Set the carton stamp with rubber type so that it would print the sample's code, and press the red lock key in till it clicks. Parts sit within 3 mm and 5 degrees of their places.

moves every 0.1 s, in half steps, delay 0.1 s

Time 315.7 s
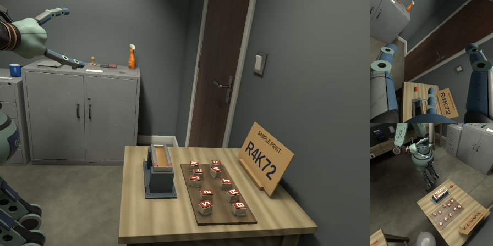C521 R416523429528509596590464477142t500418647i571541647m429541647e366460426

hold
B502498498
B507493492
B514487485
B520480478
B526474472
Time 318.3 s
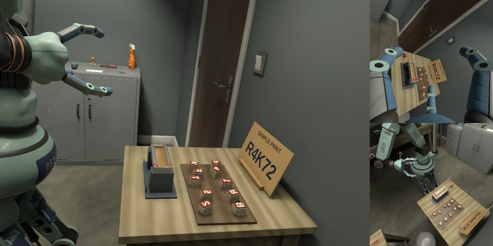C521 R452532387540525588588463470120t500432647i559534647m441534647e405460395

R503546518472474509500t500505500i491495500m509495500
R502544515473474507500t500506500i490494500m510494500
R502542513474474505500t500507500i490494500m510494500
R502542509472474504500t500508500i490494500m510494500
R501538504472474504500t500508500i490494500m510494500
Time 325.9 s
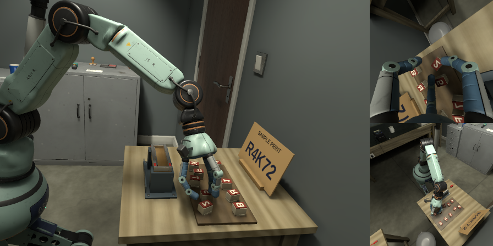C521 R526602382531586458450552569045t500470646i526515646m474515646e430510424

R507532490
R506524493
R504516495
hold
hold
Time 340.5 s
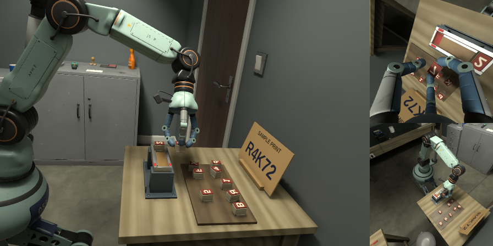C521 R502582419506586450491551586031t500478645i522510646m478510646e414501435

R445498523499490502500
R461508518500492500500
R476514512502492501500
R488510505
hold
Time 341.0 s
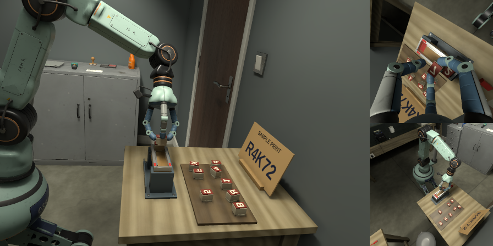C521 R491583424511586451483550585031t500478645i522510646m478510646e405497434

hold
R499508504
R498516506
R498520506500502500500
R499522502
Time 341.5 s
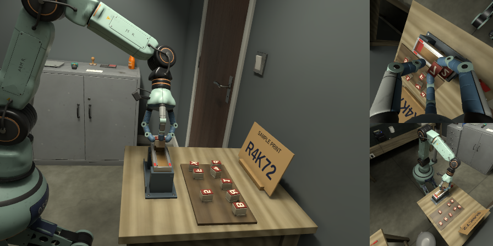C521 R490585425510586451483550585031t500478645i522510646m478510646e407498434

R499518502
R501514502
R503508503
R504504501
R502506501
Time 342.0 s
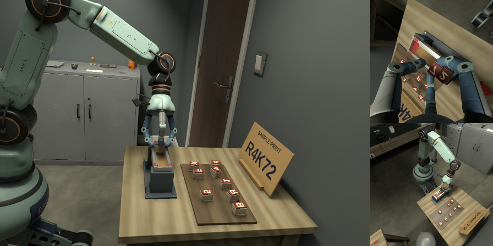C521 R491589425510586451484550585031t500478645i522510646m478510646e408498435

R499508502
R499508502
R499506504
R499504504
R499502504
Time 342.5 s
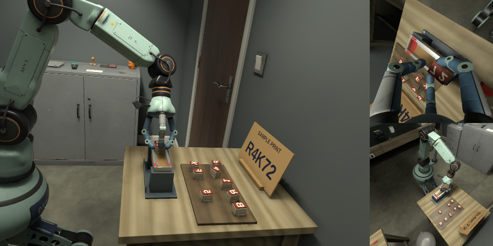C521 R491591426510586451484550585031t500478645i522510646m478510646e409499435

hold
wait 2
Rt500499500i495500499m505500499
Rt500494501i500503500m500503500
Rt500490501i506507500m495506500
Rt500489501i507508500m493507500
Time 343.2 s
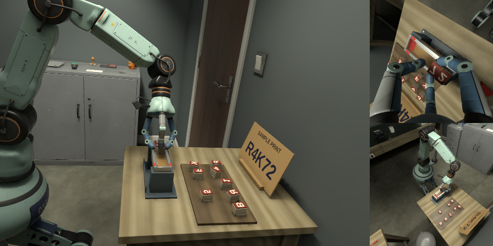C521 R490591426510586451484550585034t500475646i522510646m477511646e409499435

Ri508507500m493506500
Ri507506501m494506501
Rt500499500i506506501m495505501
Ri506506501m496505501
Ri501501500
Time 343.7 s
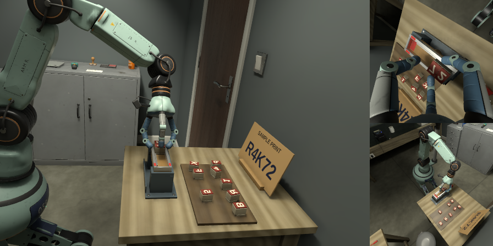C521 R490591426510587451484550585052t500466647i531518646m471515646e409499435

Ri498498500m496506502
hold
hold
hold
R502482501m495507502
R502462501501502498500
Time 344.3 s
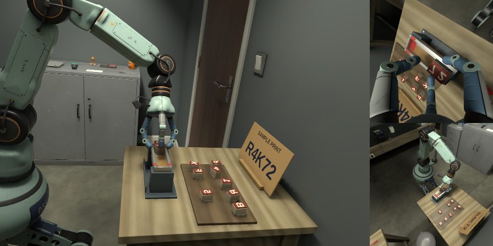C521 R491589426510587451484550585054t500466647i529517646m469519647e408498435

R502452501503506488500m500499500
R502454499506508479500t500502500i498499500m505495499
R505456497510510474500t500503499i496497499m506495498
R509462498515510471500t500502500i498499500m504497499
R511466499517512470500t500503499i497498499m504497499
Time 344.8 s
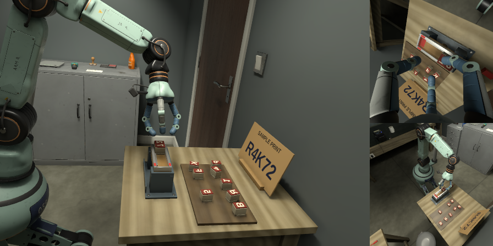C521 R492577426524587457500545589048t500468646i527516646m472517646e398495432

R511470499521512473500t500499500i501500500m499500500
R513474500524512476500t500500501m500499500
R517478499526512476500t500499501i501501501
R517482499527512479500
R517486499528512481500
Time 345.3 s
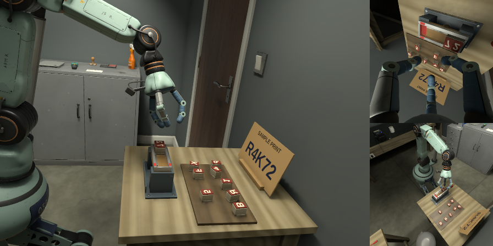C521 R497571427540588472519521596047t500468647i527516647m473516646e389493430

R519490499530512484500
R521494500531512488500
R523498500534512491500
R523502500535514494500
R523504500534514498500
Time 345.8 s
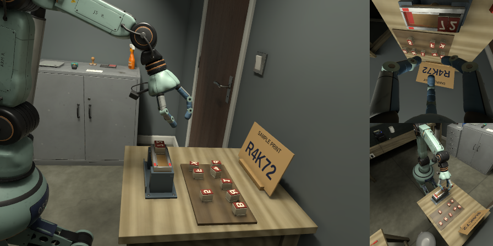C521 R503569427547588494533489594047t500468647i527516647m473515646e389493431

R523506500534512499500
R523510500532512503500
R523514500533512508500
R525516501533512510500
R525518501532514512500
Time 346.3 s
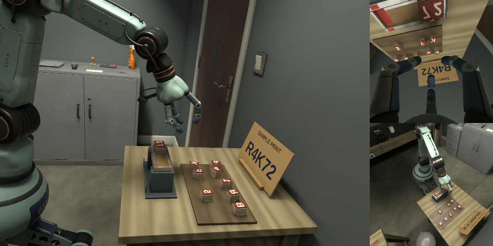C521 R509572428544588516545463581047t500468647i527516647m473515646e398495430

R523522500531514515500
R521524500528514519500
R523526500525514522500
R520528502522514523500
R518530501522514525500
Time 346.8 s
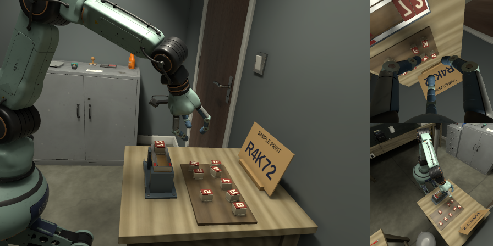C521 R515579428531589533563455563047t500468647i527516647m473515646e414500426

R518532501519514528500
R518534501516514530500
R516534503512514529500
R512534503510516530500
R510534503506514529500
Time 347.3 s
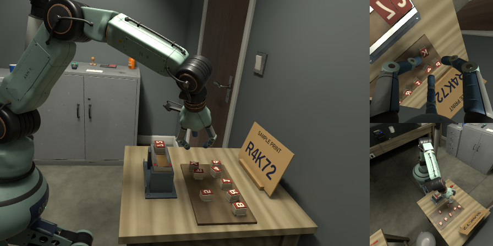C521 R519588429511589543582467546047t500468647i527516647m473515646e430510422

R508536502503510524500
R504534501501506517500
R501520502
hold
R500500500500502500500
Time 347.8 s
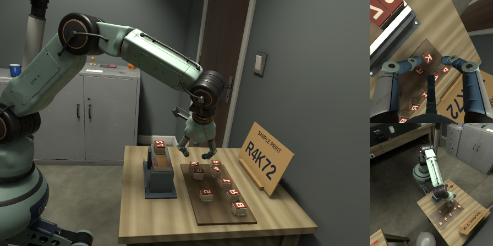C521 R520594430502590544588478542047t500468647i527516647m473515646e437515421

hold
hold
R500510508
R501522517
R502532521
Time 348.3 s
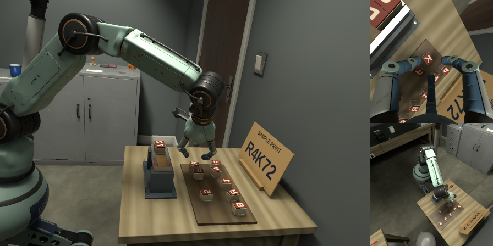C521 R520597431502590544589478541047t500468647i527516647m473515646e437516421

R503538520
R502536515
R500532513
R499524510
R500516506
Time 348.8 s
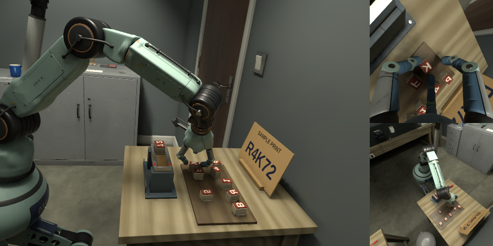C521 R520606436502590544589478541047t500468647i527516647m473515646e439517423

R501508502
hold
hold
R500500500t500505500i496497500m504498501
hold
Rt500506500i495497500m504498500
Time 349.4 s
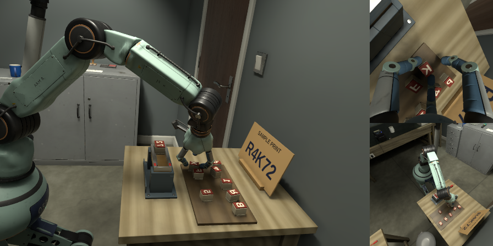C521 R520607436502590544589478541041t500472647i525514647m475514647e439518423

Rt500502500i498499500
Rt500504499i495497498m506497498
Rt500505498i494497498m507496498
hold
R500496500t500505498
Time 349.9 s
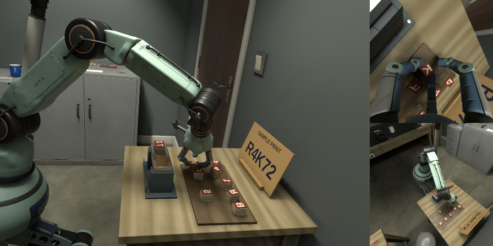C521 R520607436502590544589478541032t500475646i518511645m479514646e439518423

R500490500m503495498
R500480500
R500474500m503494498
R498470499
R498466499
